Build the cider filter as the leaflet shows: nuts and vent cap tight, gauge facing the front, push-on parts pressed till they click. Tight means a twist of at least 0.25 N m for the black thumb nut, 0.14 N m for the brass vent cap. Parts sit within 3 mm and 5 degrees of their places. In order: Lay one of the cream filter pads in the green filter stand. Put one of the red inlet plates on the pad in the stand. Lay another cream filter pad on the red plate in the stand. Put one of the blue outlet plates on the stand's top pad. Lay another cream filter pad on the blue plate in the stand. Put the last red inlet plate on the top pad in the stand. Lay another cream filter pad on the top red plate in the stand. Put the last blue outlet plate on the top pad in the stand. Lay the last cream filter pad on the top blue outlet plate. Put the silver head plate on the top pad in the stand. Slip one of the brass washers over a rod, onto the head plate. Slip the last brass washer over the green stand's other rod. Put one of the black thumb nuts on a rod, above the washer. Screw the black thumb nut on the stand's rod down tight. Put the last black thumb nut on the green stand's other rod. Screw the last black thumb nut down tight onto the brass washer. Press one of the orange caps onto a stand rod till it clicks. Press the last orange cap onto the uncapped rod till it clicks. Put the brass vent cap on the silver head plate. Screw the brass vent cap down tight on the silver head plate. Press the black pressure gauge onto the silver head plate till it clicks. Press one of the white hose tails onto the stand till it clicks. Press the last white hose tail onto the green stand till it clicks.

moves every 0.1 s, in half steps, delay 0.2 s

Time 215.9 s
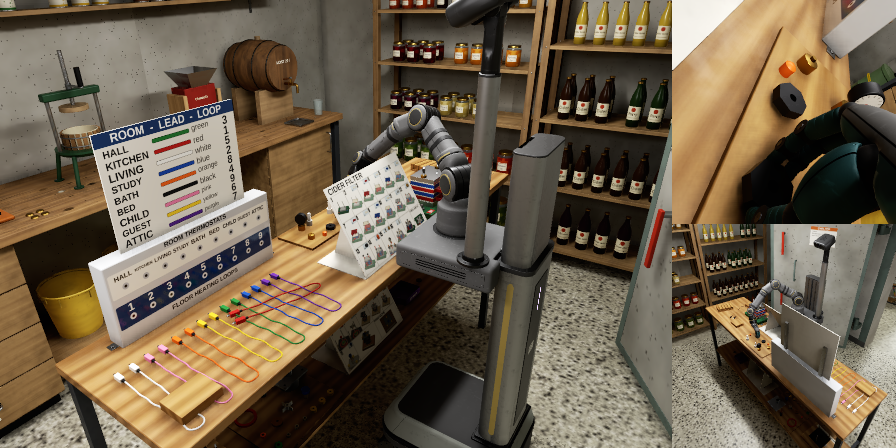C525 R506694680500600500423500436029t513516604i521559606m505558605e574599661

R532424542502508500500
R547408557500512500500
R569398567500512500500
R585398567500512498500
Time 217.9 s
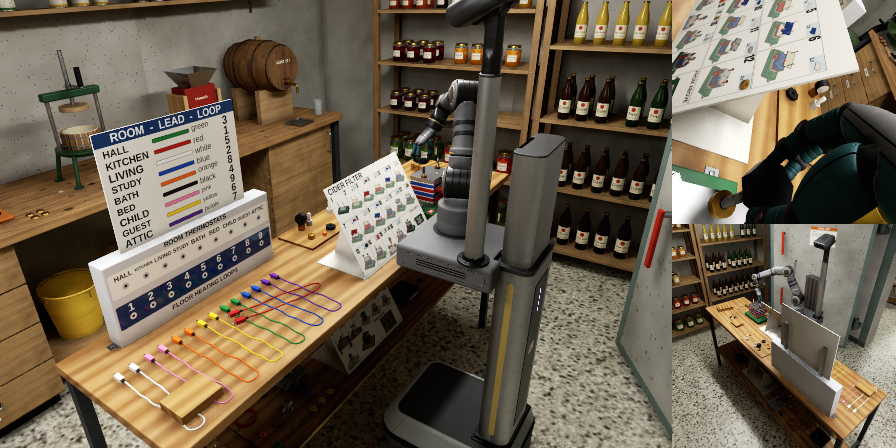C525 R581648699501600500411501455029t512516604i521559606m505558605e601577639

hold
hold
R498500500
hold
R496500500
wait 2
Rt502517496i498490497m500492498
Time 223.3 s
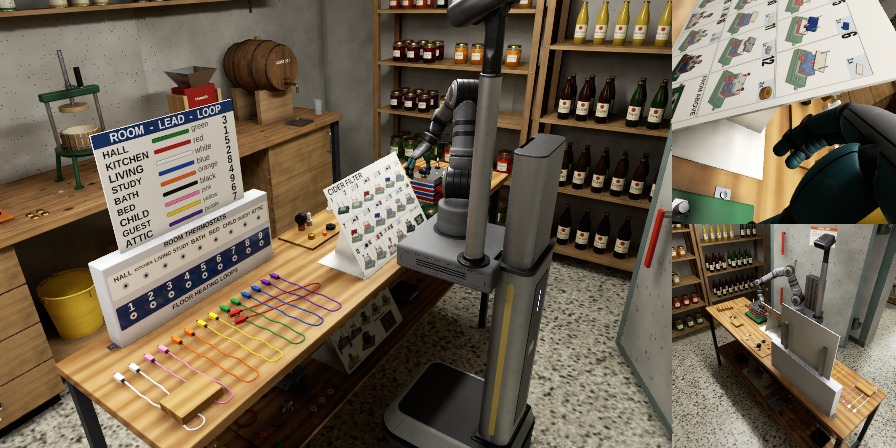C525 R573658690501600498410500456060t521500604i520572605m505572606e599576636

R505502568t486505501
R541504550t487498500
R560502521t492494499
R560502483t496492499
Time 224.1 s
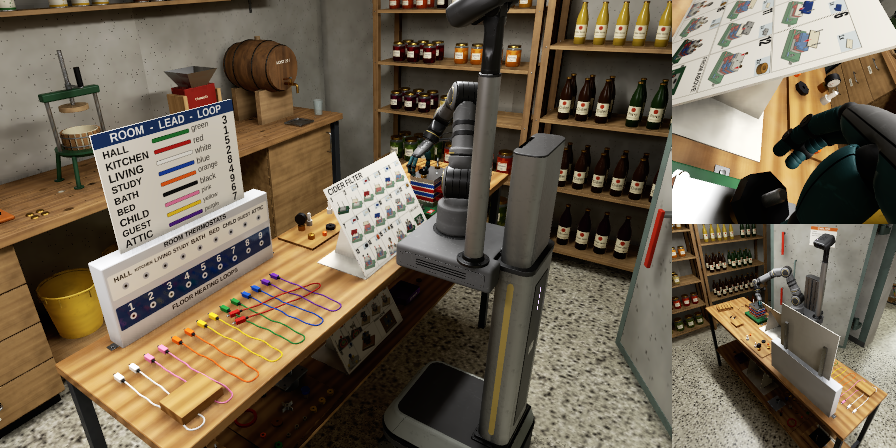C525 R579659695501600499410500455058t503501603i520572605m505572606e601578639

R434500495t507507501
R442500531t501510500
R465500556t494510500
R499502566t490507501
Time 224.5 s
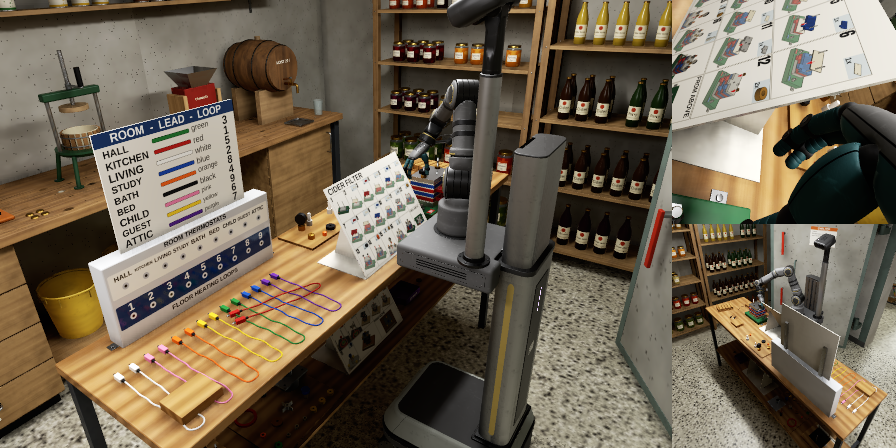C525 R571659691501600498410500456057t525502604i520572605m505572606e599576637

R533504556t488499501
R558504527t488494500
R562504491t492490500
R546500458t496488500
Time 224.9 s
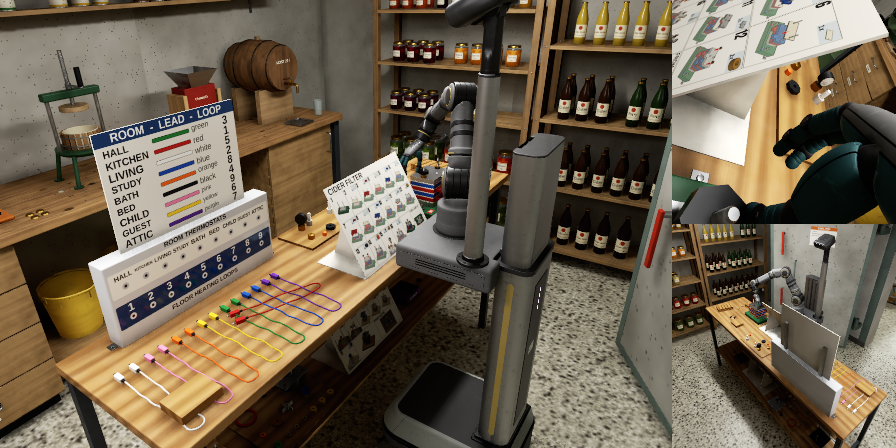C525 R573659700501600498410500455044t511516604i520572605m505572606e600580644

R517500442t502490500
R481500442t506494500
R452500459t509500501
R434500491t507505501
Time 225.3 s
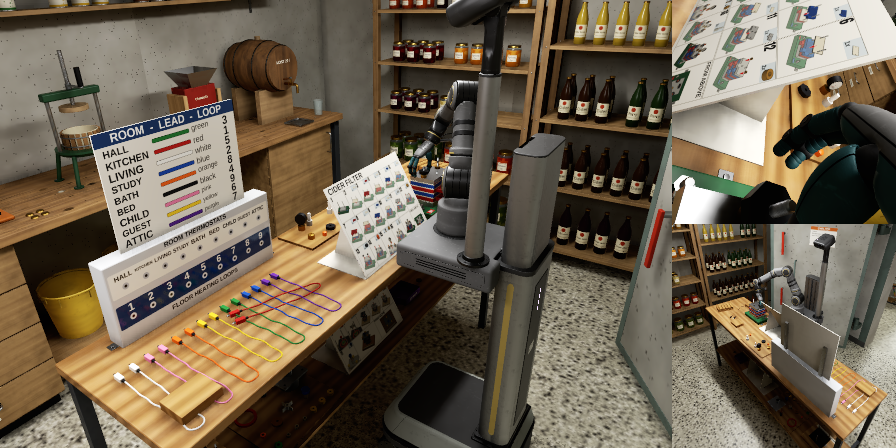C525 R579659693501600499410500456061t506498603i520572605m505572606e601577638

R438500525t502508501
R461500556t495510500
R493500566t488511501
R527502560t482504500
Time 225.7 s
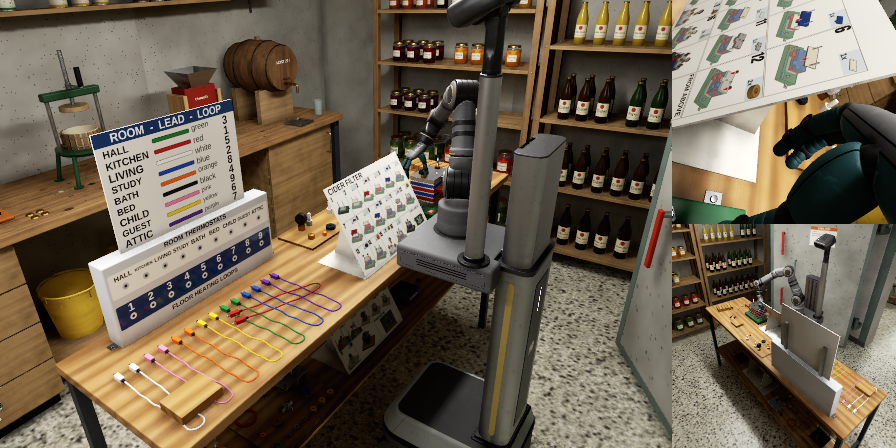C525 R570659692501600498410500457054t530505604i520572605m505572606e599577639

R554504535t486494500
R564504495t490490500
R550502465t495489500
R519500442t500491500
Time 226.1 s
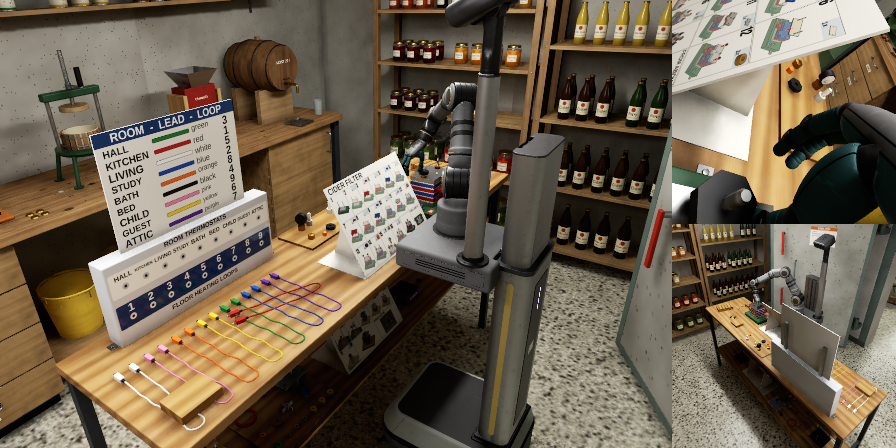C525 R576659700501600498410500456047t507512604i520572605m505572606e601580644

R487500442t505494500
R454500458t508499501
R436500485t508504501
R436500521t504508501
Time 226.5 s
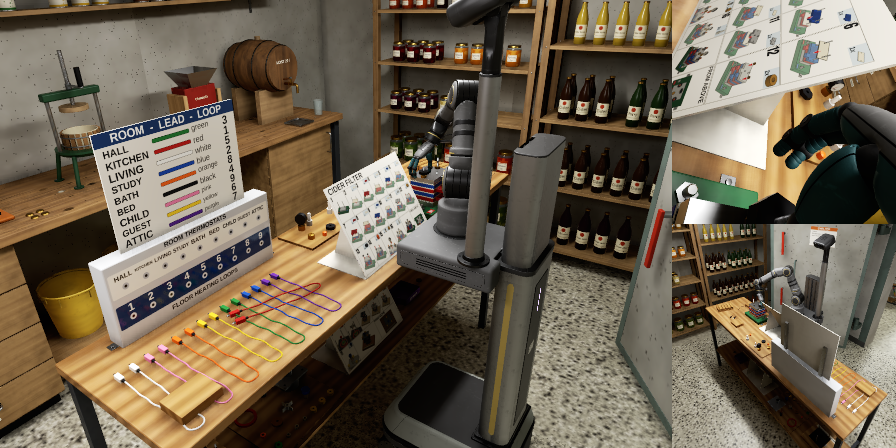C525 R577659691501600499410500456063t510497604i520572605m505572606e600576637

R455500550t496510500
R489502566t490510500
R521502562t482505500
R554504539t485496500
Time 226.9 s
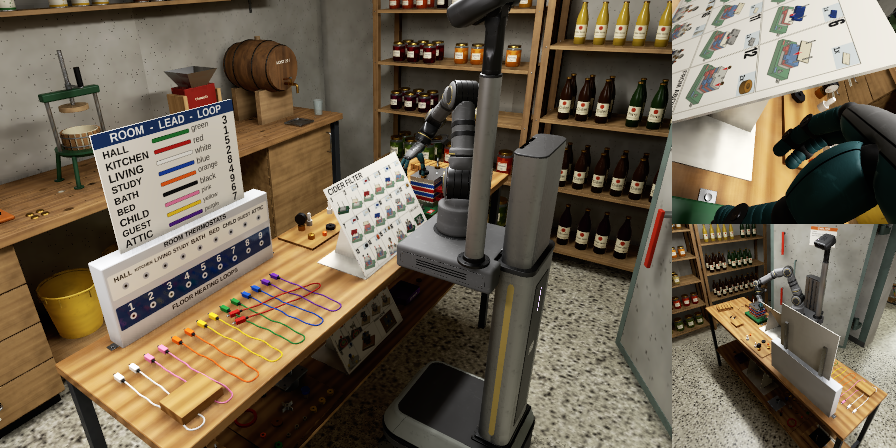C525 R569659695501600498410500456046t524513604i520572605m505572606e599578641

R564504503t490490500
R552502467t495489501
R534500458t500489501
R522500480t506492501
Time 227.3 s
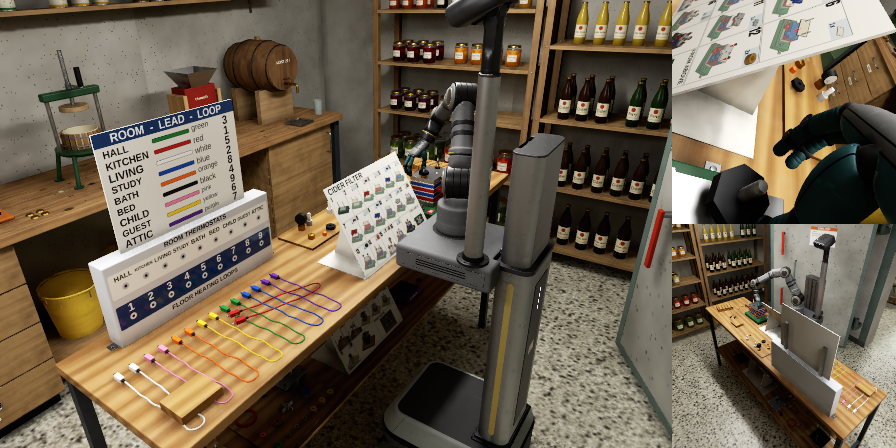C525 R577659698501600499411500455049t503510603i520572605m505572606e601579643

R516500508t510497501
R510500526t508501501
R506500524t505503501
hold
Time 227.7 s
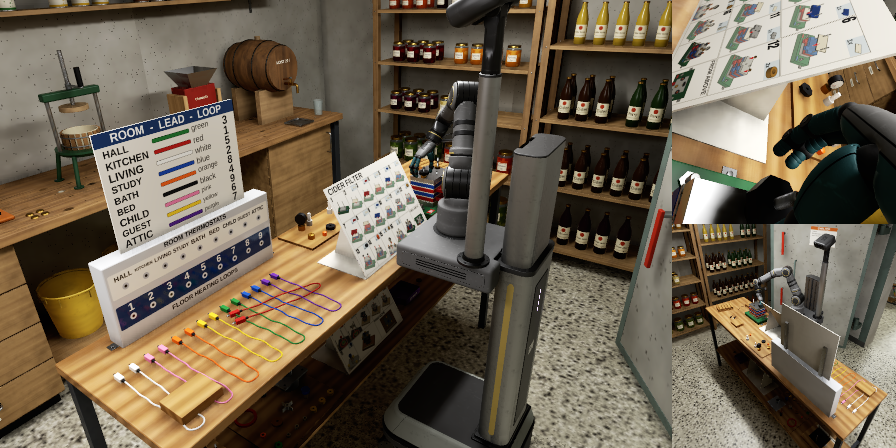C525 R581659697501600499411500455057t510502604i520572605m505572606e602579642

Rt501503500
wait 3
Rt500504500i500496500m500495500
Rt500505500
Ri500495500m500495500
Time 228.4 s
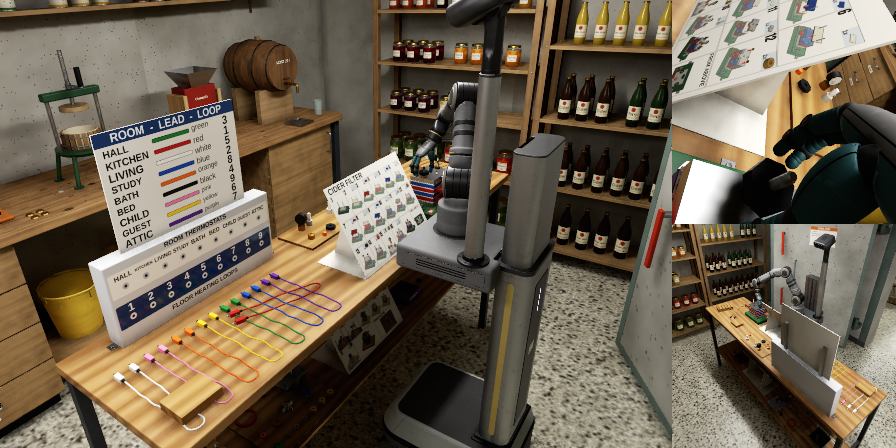C525 R581659699501600498410500455053t513506605i520572605m505572606e602580643

Rt500504500i500495500m500494500
Rt500504500i500495500m500494500
Rt500504500i500495500m500494500
Rt500504500i500495500m500494500
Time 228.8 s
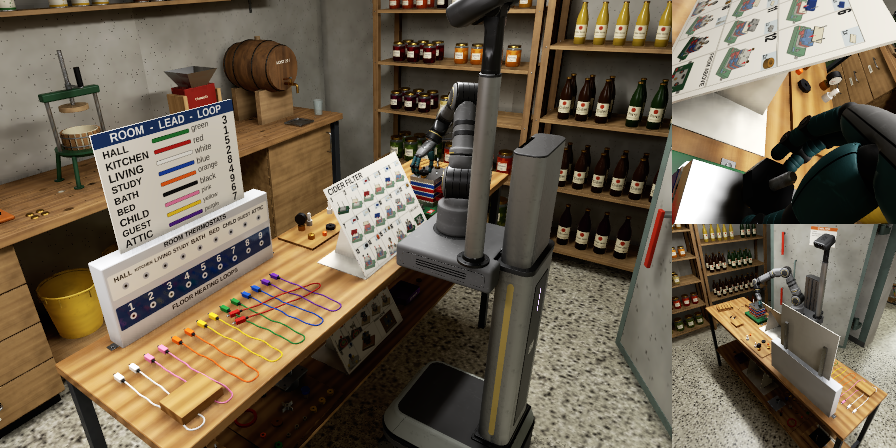C525 R581659699501600498410500455042t513511605i520566606m505565606e602580643

Rt500504500i500494500m500494500
Rt500504500i500494500m500497500
Rt500499500i500497500m500500499
Rt501509499i499496499m500495498
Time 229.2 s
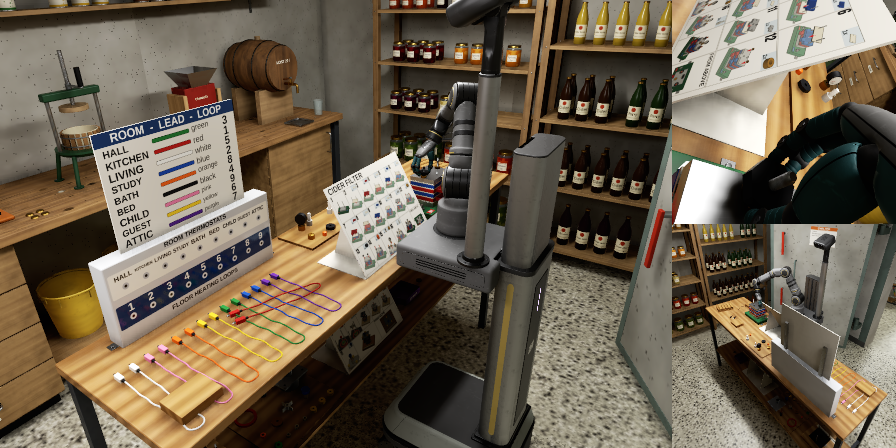C525 R581659699501600498410500455032t513515605i520560606m505560606e602580643

Rt501519495i499491497m500490496
Rt502525493i498488496m500487495
Rt502523494i499489497m500488496
R500500500500508500500t502524493i498487497m500487496
R500498500500532500500t502525492m499487495
R500500500500558500500
R500498502500584500500
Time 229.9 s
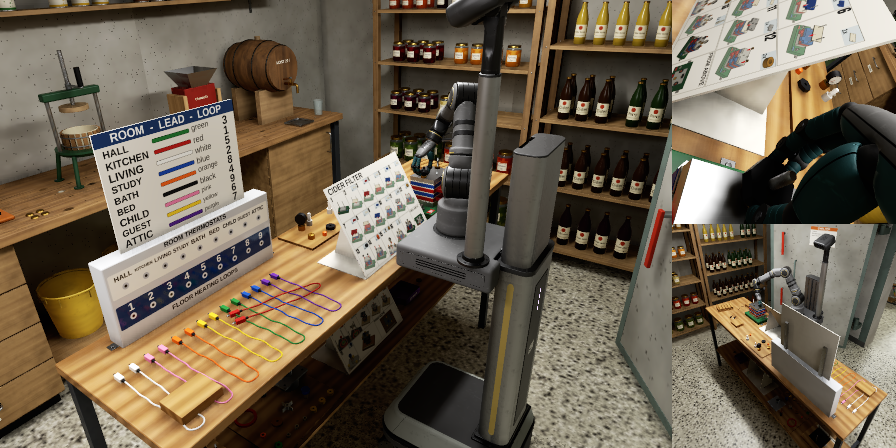C525 R581659699501600498409500458029t513517604i520559605m506558605e602579642

R500500502500600500500
R500498502500610500500
R500498502500612500500
R500498504500614500500t507525492
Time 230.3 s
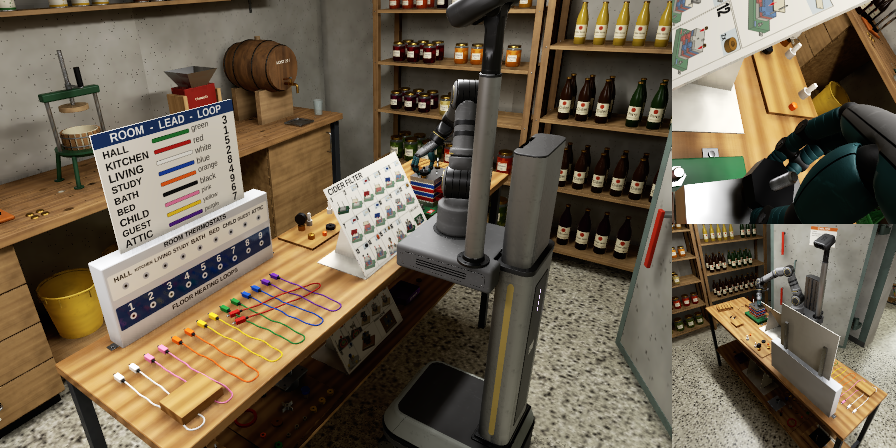C525 R581660699500600498400500504028t510518604i520559605m504558605e600574632

R500498504500612500500
R500498502500612500500
R500498502500612500500t509525492i498488496m500489496
R500498502502610500500e463498432
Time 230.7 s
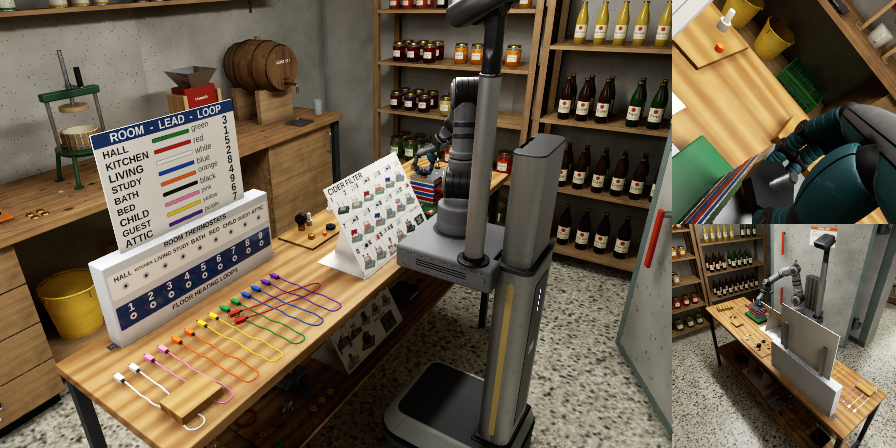C525 R582660699499600498424500565027t508518604i520558605m504557605e596571618

R500498502502606500500t511525492
R500498502502596500500
R498496502502586500500t513525492e414514469
R498496502500578500500
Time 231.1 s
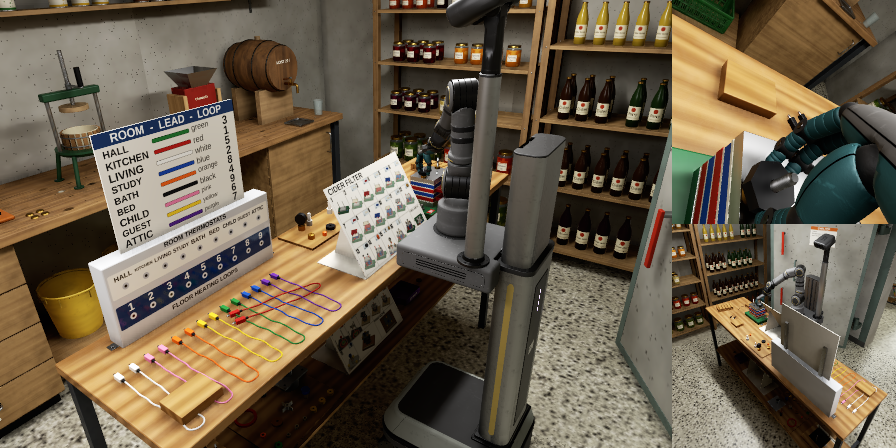C525 R582660699498600499477501597026t507518604i521558605m505557605e589571608

R498498502500576498500t515526492m500488496
R498498502498576498500
R498498502498578498500t516526491i497488496
R498500502498578500500
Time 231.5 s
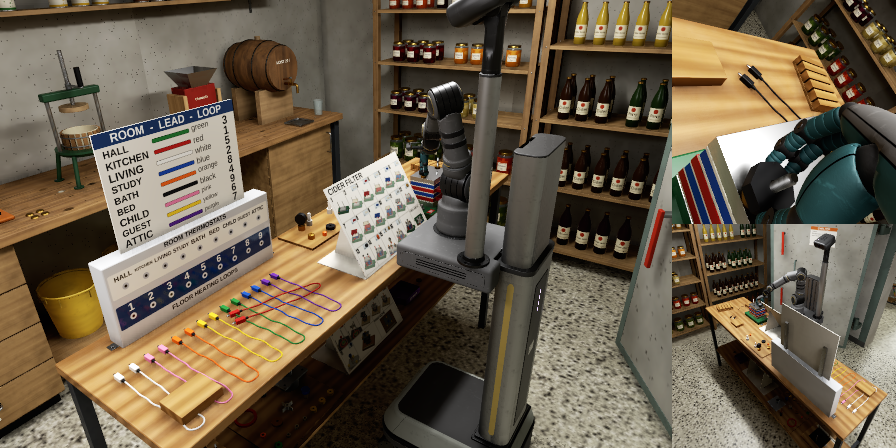C525 R582660699498600501523500597026t506518604i521557605m505557605e571576604

R498500502500578500500t518526491m499488495
R498500502500576500500
R496500502498574500500
R496500502498566500500t519527491e434572527
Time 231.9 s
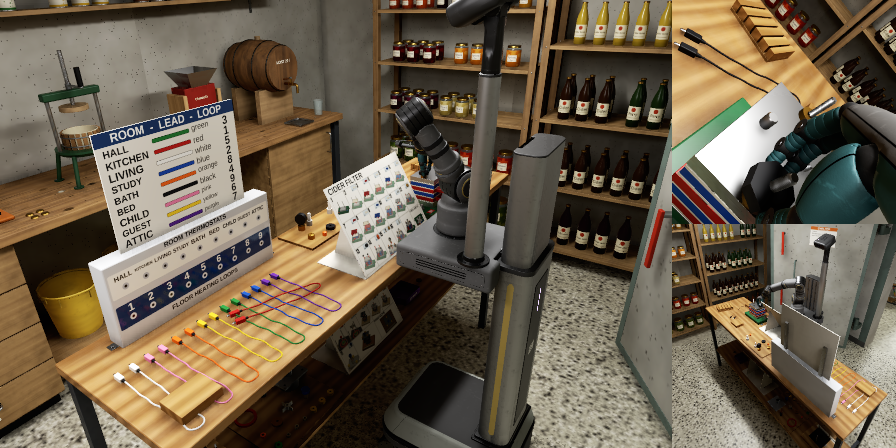C525 R582660699498600502562500578026t506518604i521557605m505557605e551588604

R498500502498552500500
R496500502498532500500
hold
hold
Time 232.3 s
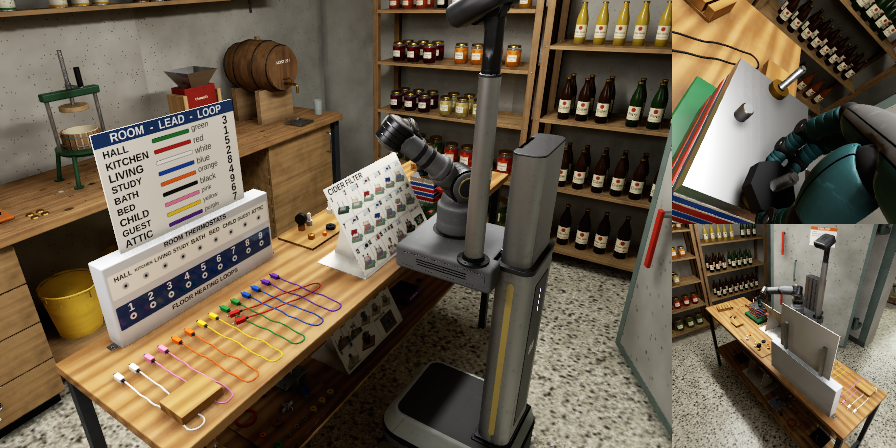C525 R582660698499600502585500552026t507518604i521557605m505557605e542598607

hold
R498500504500528500500
R498498504500552500500i496487496
R496500504500572500500
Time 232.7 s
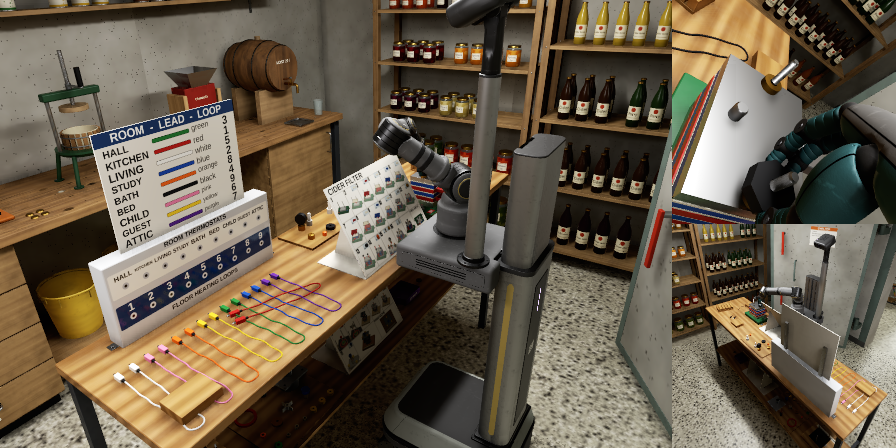C525 R582660698499600502588500548026t506518604i521557605m505557605e542599608

R496500504498578502500
R496500502498580502500
R494498506500576502500t512523494i499489497
R494498512500562500500
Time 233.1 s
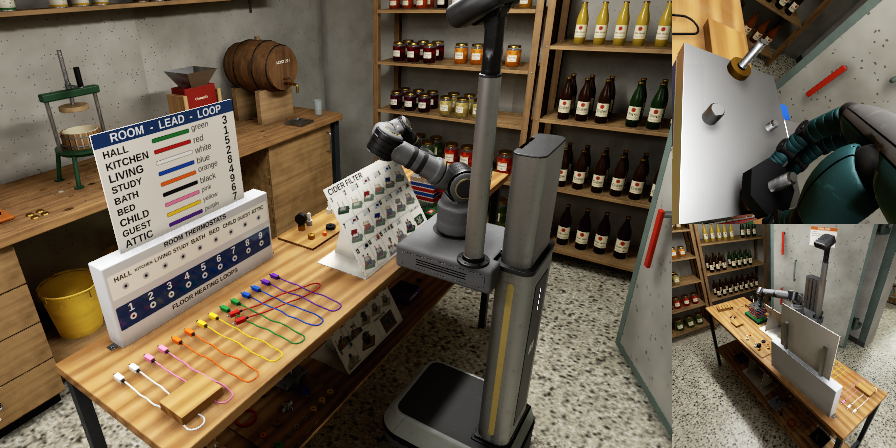C525 R583660697500600502600500508021t503522603i519558605m505554604e537606616

R494498512498546500500
R494498510498532502500
R494498508498528502500
R494498508500526502500
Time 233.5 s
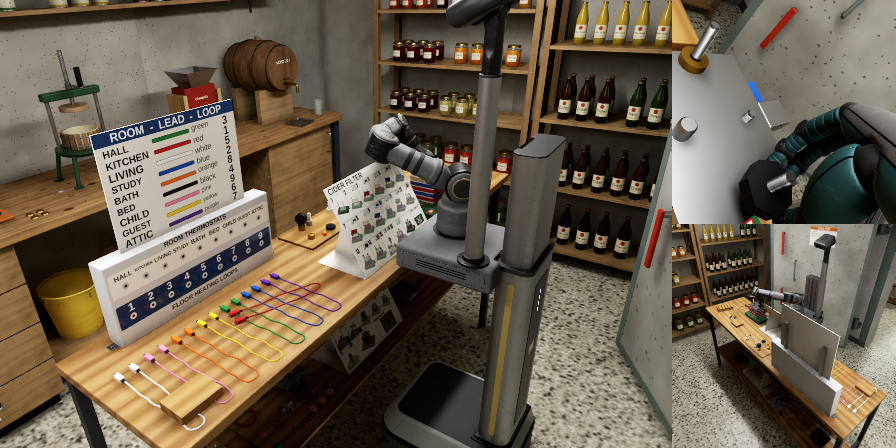C525 R583660697501600502598499478017t497526601i520557605m505554604e536610624

R494498508500530502500
R494498508500542502500e514500542
R494498508498558502500t518514497e523492556
R494498508498570504500e529494566
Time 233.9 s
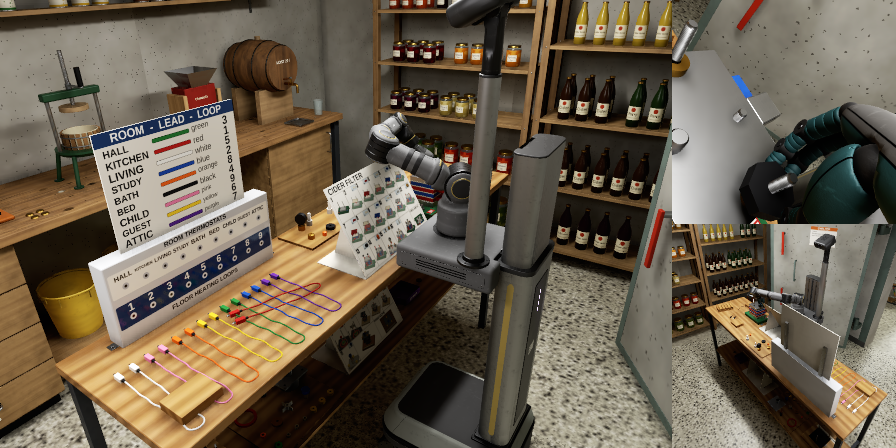C525 R583660697502600503593499462015t494528600i521556605m505555604e537612628

R494498508498574504500e531494566
R496496512500560502500t518515497i498485496m500487496e519516556
Re510518536
hold
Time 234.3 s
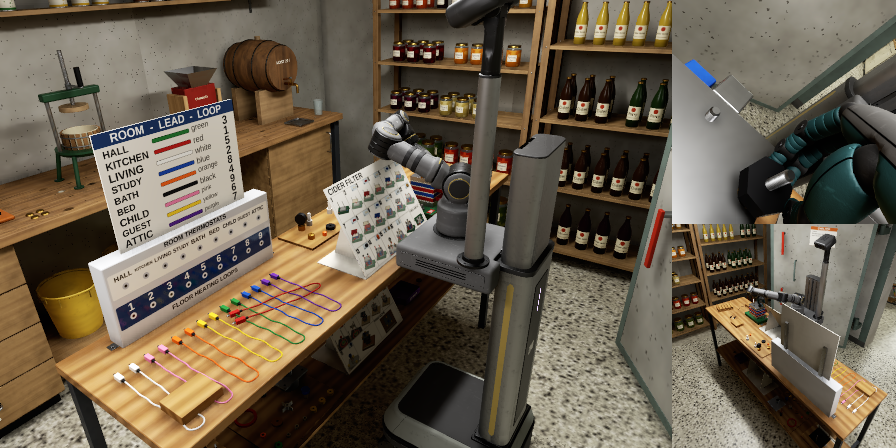C525 R582660696502600502571500429005t496536598i520555605m505551603e540611637

hold
hold
R496498516500502502500
hold
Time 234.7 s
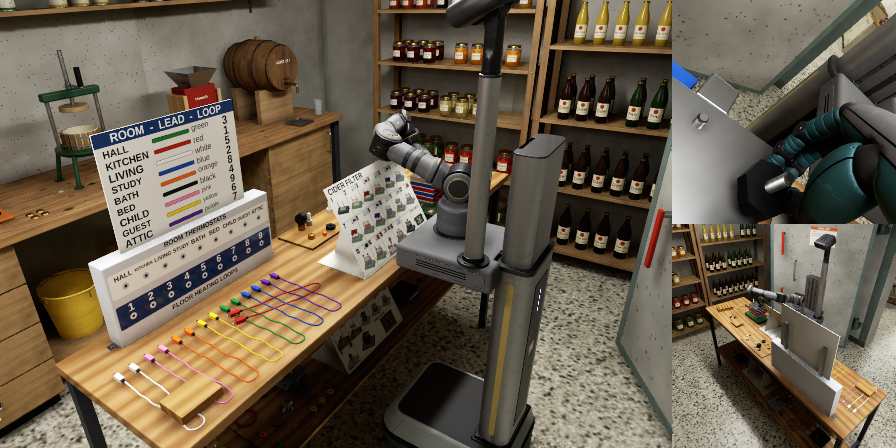C525 R582660696502600501566500425000t499541597i521554605m505551604e540613639

hold
hold
R496496516t513502501i498488497m499490496
R496494514t512490505i499498499m500500499
R496488514t512475508i500509500m500512501
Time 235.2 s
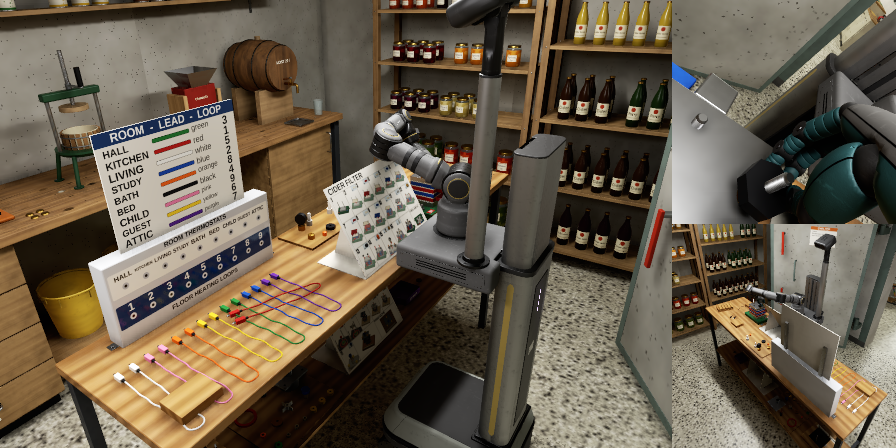C525 R582660697502600501565500424000t498542596i521555605m505552604e541614640

R496484514t511470508i499512500m501515501
R498480514t514465508i500512500m500515501
R500484510t517466505i499507500m500508500
R498490504t517474501i499502500m500502500
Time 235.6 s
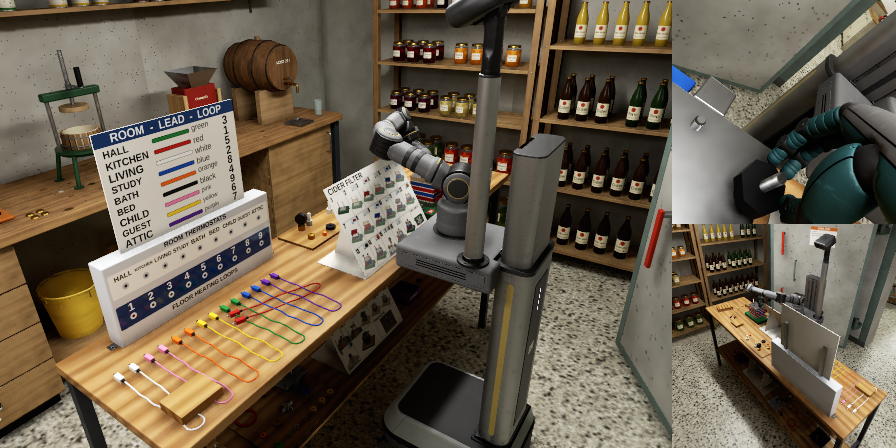C525 R581657698502600502566500424029t503524602i521566606m506565606e541612640

Rt506494500
Rt499505501
Rt496509501
Rt497507500
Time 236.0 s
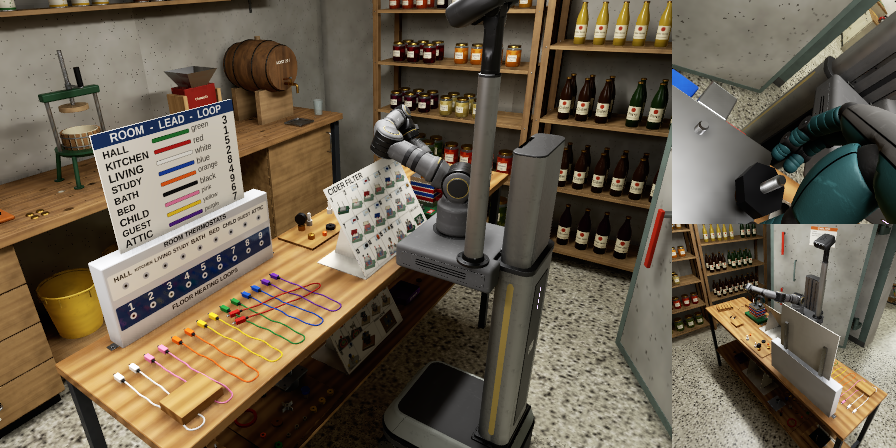C525 R581656698502600502566500424051t516504604i520568606m505568606e541612640

hold
hold
hold
R502498500
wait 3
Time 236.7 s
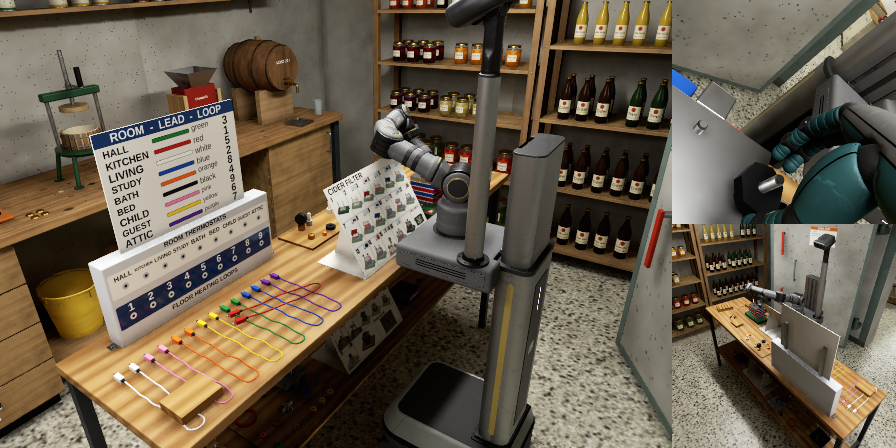C525 R581656698502600502566500425044t513511604i520568606m505567606e542612640

R500506502500498500500t500499500i500501500m500501500
R500512502500492500500e500490492
R502518502500474500500e498478478
R504518502500452500500
R506514502500424500500
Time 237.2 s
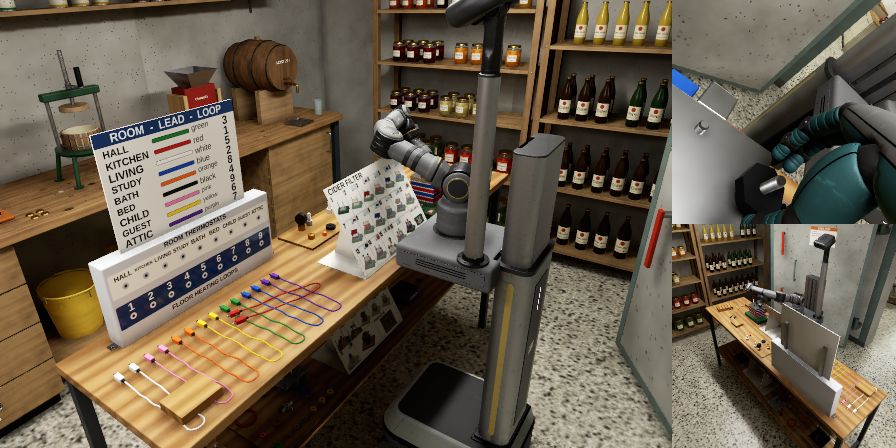C525 R581657698501600502568500426045t513510604i520568606m506568606e542611639

R506508504500402500500
R506502504500388500500
R506500506500382500500
R504498506500380500500
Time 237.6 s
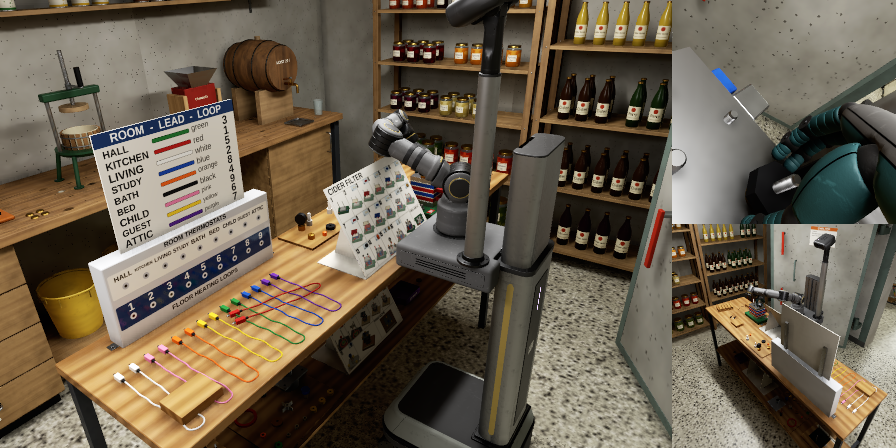C525 R582660699500600502593501462046t513510604i520568606m505568606e539606627

R504498508502380500500
R502498508502386498500
R502500508502398498500
R502500506500422498500
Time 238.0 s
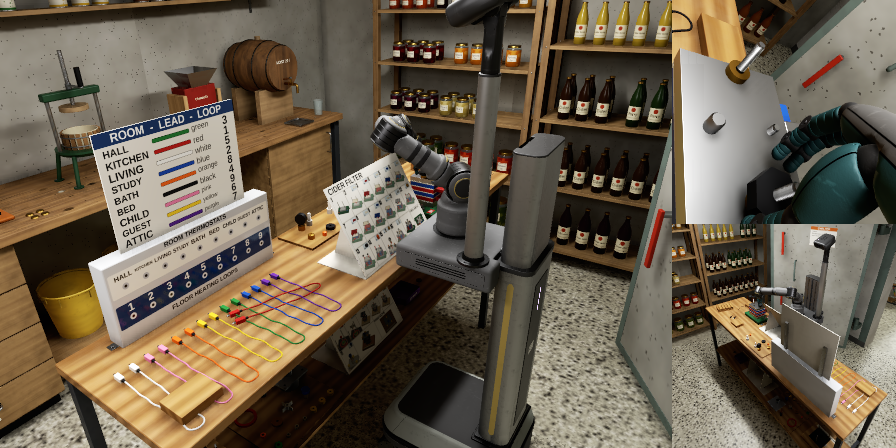C525 R583659700498600501595501531046t513510604i520568606m505568606e544595612

R502500504500446500500
R502500502500470500500t498501500
Rt496502500
hold
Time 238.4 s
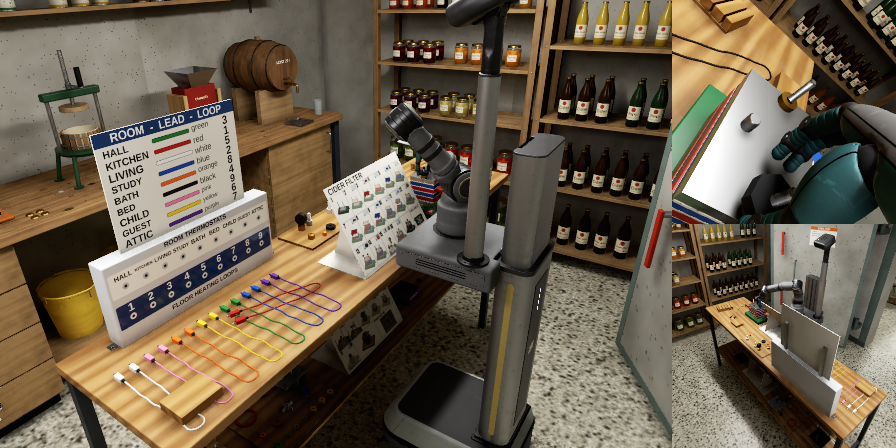C525 R583659701498600501572501569047t516508605i520568606m505568606e553586607

Rt495503500
Rt495503500
Rt496501500i500497500m500497500
Rt497500500i500495500m500495500
Rt498500500m500494500
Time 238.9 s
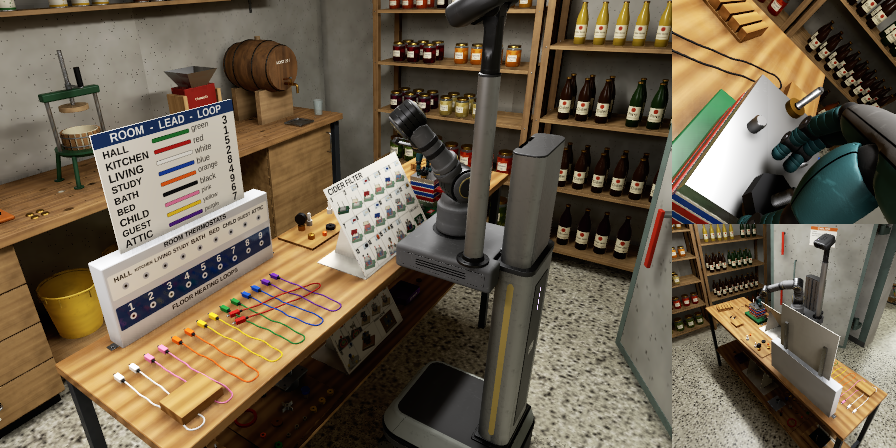C525 R583660701498600501570501572047t515508605i520568606m505568606e554585607

Ri500495500m500494500
Rt498500500i500495500m500494500
Ri500494500m500494500
Ri500494500m500494500
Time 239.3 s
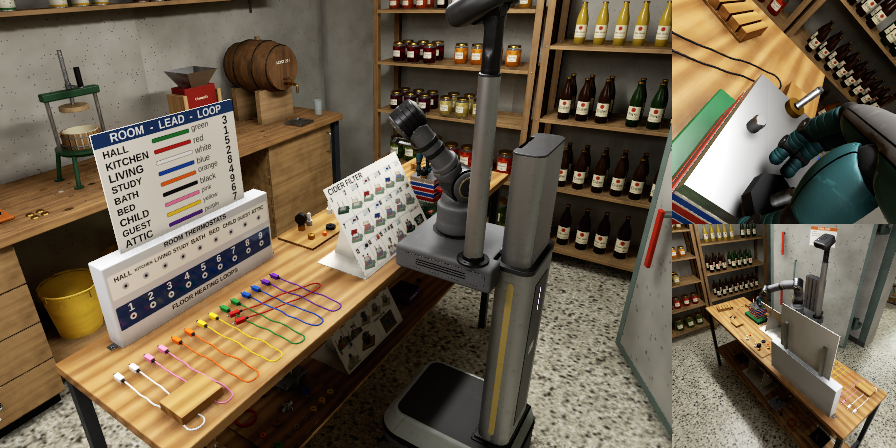C525 R583660701498600501570501572041t515507605i520562606m505560606e554585607

Ri500494500m500494500
Rt498500500i500494500m500494500
Ri500494500m500494500
Ri500494500m500499500
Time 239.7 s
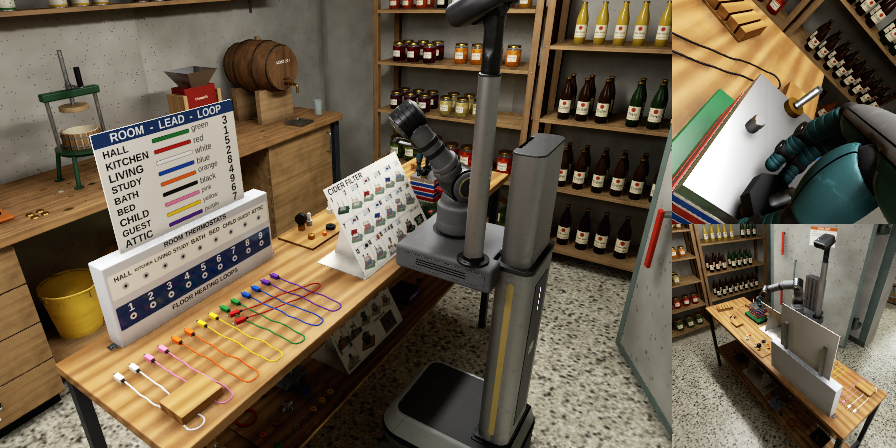C525 R583660701498600501570501571035t515507605i520555606m505554606e554585607

Ri500494500
Ri500494500m500500499
Rt498505500i500497499m500495498e522484502
Rt499516498i499493496m499491496e544470504
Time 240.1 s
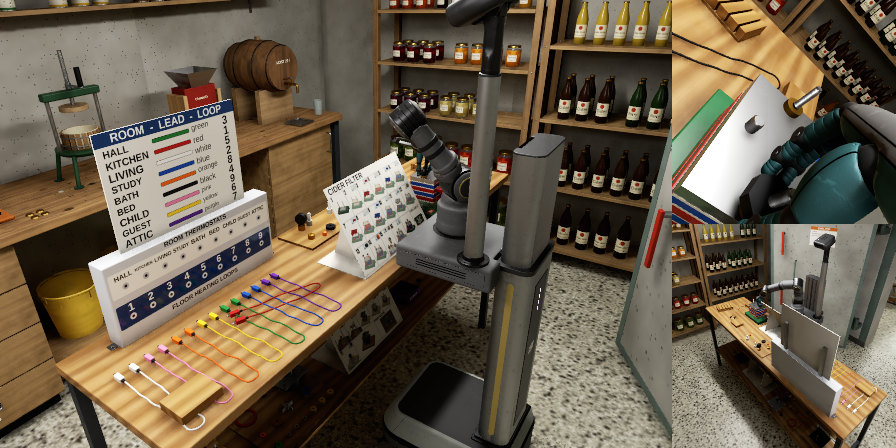C525 R583659701498600501570500571033t515506605i520549606m506553606e554585607

Rt499527495i498489494m499487494e560460507
Rt500529494i497487494m499486493e566460509
Rt499530494i497486495m499484494e568462513
Ri497485494m499484493e570464515
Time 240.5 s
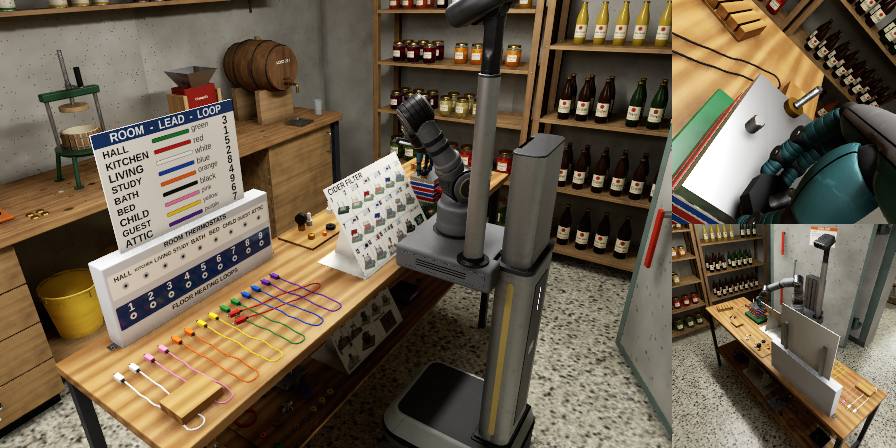C525 R583660701498600501570501571028t516509605i520548605m505551605e562580608

Re572468517
Re574472519
Re580476521
Re582480523
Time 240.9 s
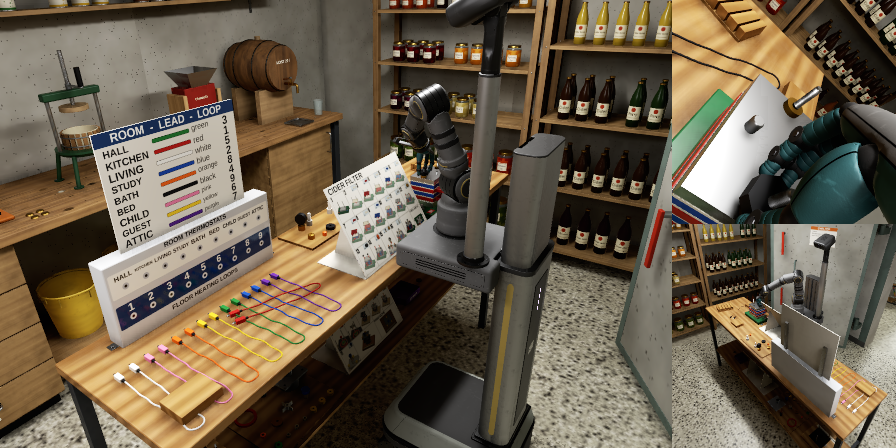C525 R583660701498600501570500571028t516508605i521547605m505551606e573574611

R500498500e578484523
Re564490521
Re548494517
hold
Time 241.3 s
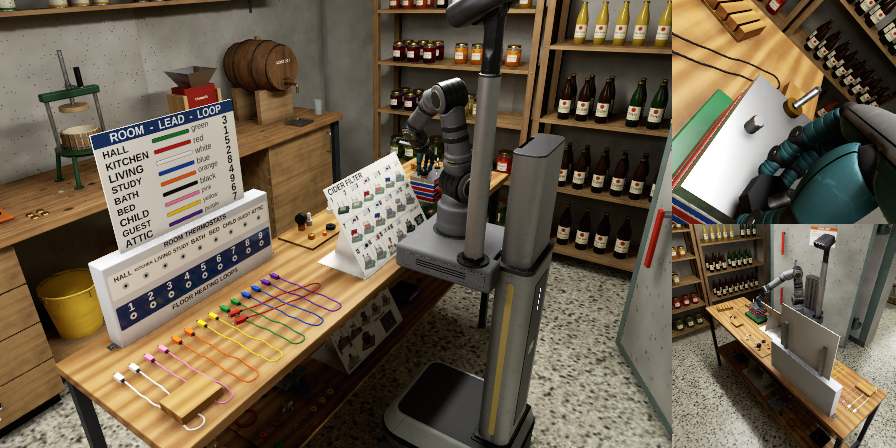C525 R583659701498600501570500571028t516508605i522547605m505550606e586572615

Re518500506
hold
Rt497530493m500485493
hold
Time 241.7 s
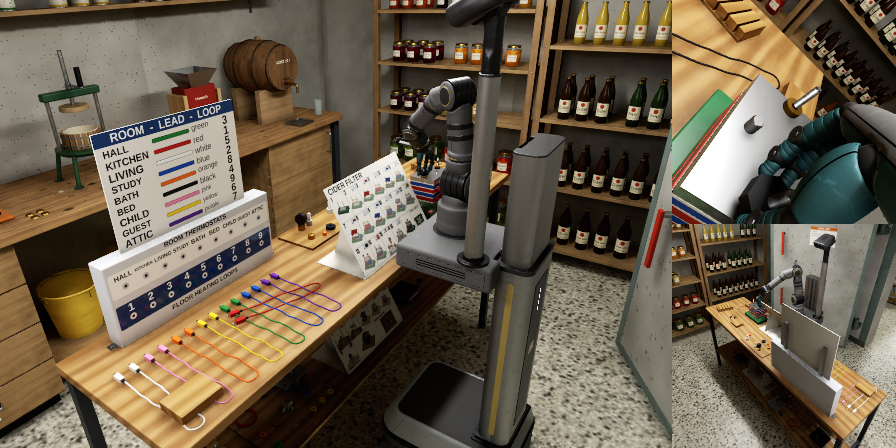C525 R583660701498600501570500571028t516508605i522547605m505550606e591571617

Re508498502
hold
Ri495486494m496486494
hold
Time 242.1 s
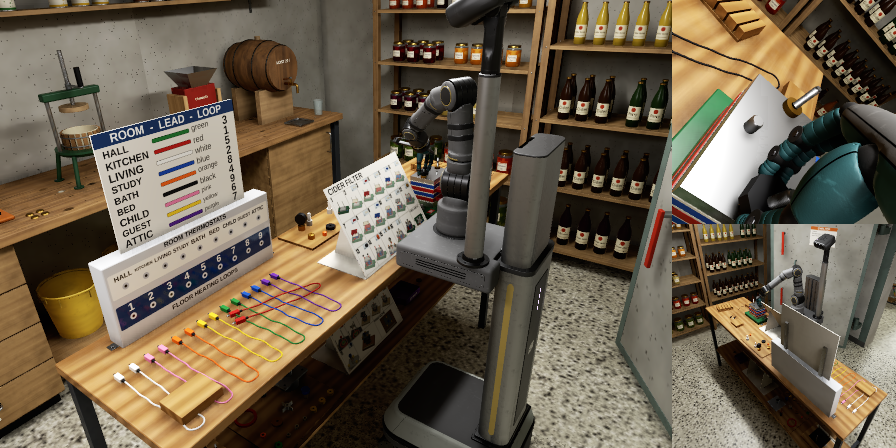C525 R583660701498600501570500571028t516508605i522547605m509550606e591571617

R500500500500510500500
R500500498500534502500
R502500494500556502500e496508538
R502500492500570500500
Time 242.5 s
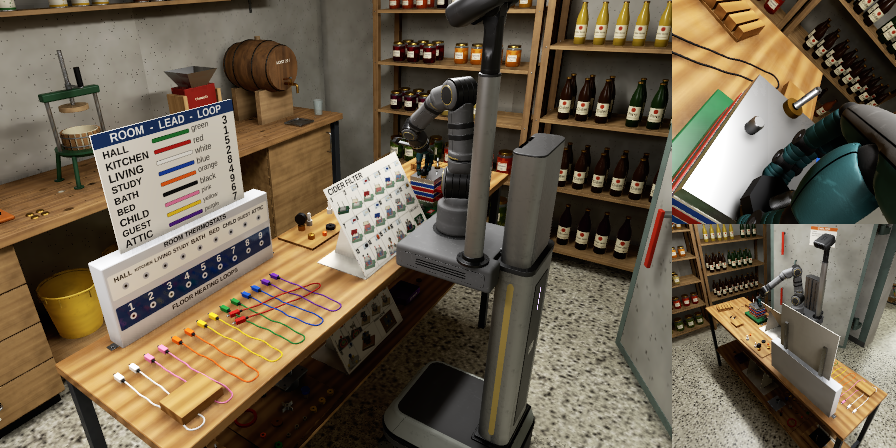C525 R583660701498600501574500567028t514509605i517548605m507551606e592571619

R500500490500576500500t503530493m497484492
R500500490498582500500t507529494
R498500488498578500500t510528494m496481490
R498500486498578500500t512528494
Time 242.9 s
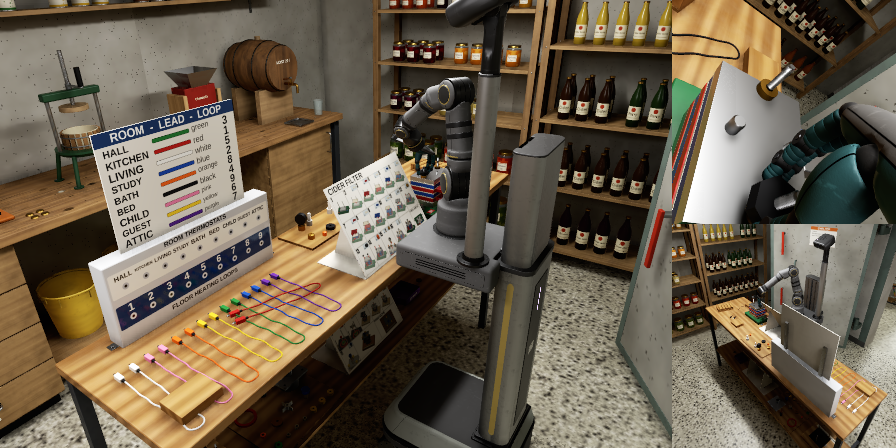C525 R583659701499600503595500532026t506510604i518546605m507553607e590573628

R496500484498578500500t514527494i499488495
R494500484498578502500t516527494m494479489
R494500482498570502500t510526495i499488495m494482492
R492500480498554502500t501520495
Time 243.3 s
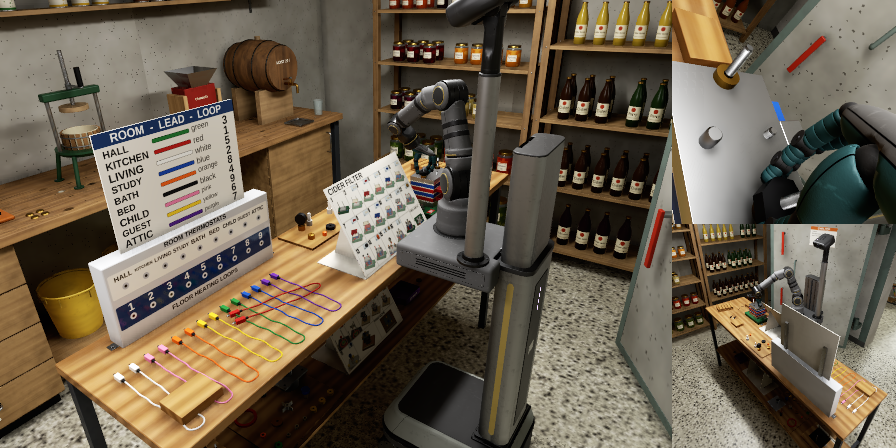C525 R583659701500600503600500494021t509514604i518544604m510553607e588576635

R486498478498540500500t497511497
R484498478498530502500i499495497m499482491
R482500480496528502500
R482500480496528502500
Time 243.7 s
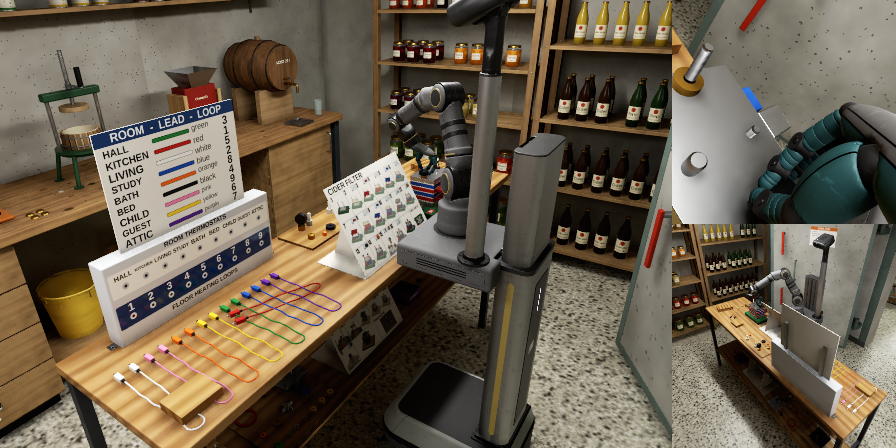C525 R584660701501600504593500463007t517526603i518538602m504554608e587579641

R496498494500496500500
R494498494
Ri499498499
hold
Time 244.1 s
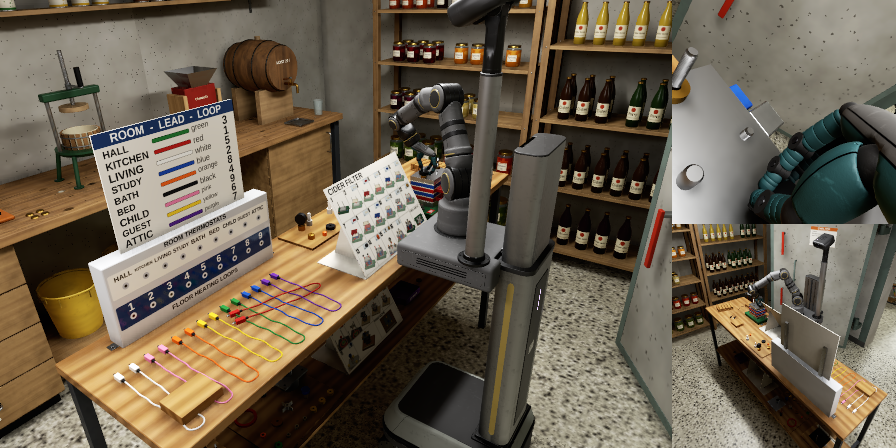C525 R585659702502600504592500461006t517526603i518536601m502553607e587579642

hold
R490496490t499508498m502486494
R488492490t500502500i500499500m501496499
R488488490t500499500i500501500m500501500
R490482492t500499500i500502500m499501500
